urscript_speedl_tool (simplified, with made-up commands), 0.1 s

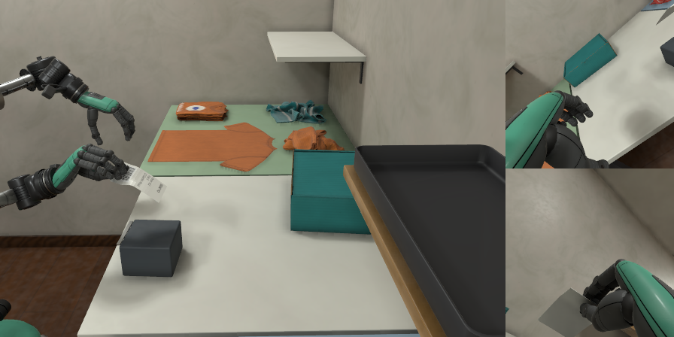R -283 405 930, 96 26 -5, 26 -96 -2, 0, tips 16 41 123, 21 51 125, 4 51 125, -12 44 120, -27 49 109. L -381 433 1216, 19 98 0, -98 19 3, 66, tips 15 -6 124, 21 -87 126, 4 -87 125, -12 -88 122, -28 -88 110. Base. Camera 1418, 0 40 92, 100 0 0

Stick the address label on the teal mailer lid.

right: speedl(in_tool([0.000, 0.000, 0.000, 0.00, 0.00, 0.00]), a=5)
right: rq_move(255)
right: set_thumb([0.000, 0.000, 0.000])
right: set_index([0.000, 0.000, 0.000])
right: set_middle([0.000, 0.000, 0.000])
right: set_ring([0.000, 0.000, 0.000])
right: set_little([0.000, 0.000, 0.000])
left: speedl(in_tool([0.000, 0.000, 0.000, 0.00, 0.00, 0.00]), a=5)
left: rq_move(79)
left: set_thumb([0.000, 0.000, 0.000])
left: set_index([0.000, 0.000, 0.000])
left: set_middle([0.000, 0.000, 0.000])
left: set_ring([0.000, 0.000, 0.000])
left: set_little([0.000, 0.000, 0.000])
set_base([0.099, 0.000, 0.00])
